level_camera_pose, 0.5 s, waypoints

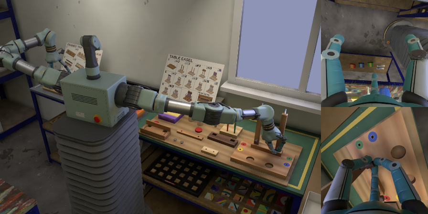R 566 1030 1295, 35 93 -6, -93 36 1, 8, tips 0 -16 146, 5 3 145, -12 8 146. L -667 780 1786, 0 100 0, 100 0 6, 142, tips 0 82 147, 71 -41 147, -71 -41 147. Base. Camera 1131, -1 50 86, 100 3 0
R642757574535593494407536501008t500500500i500500500m500500500 L333695696500600500600500506142t500500500i500500500m500500500 B500500500

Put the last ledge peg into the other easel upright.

R642758575535593493406535501000t501505497i497499498m504494497 L333695697500600500600500506142
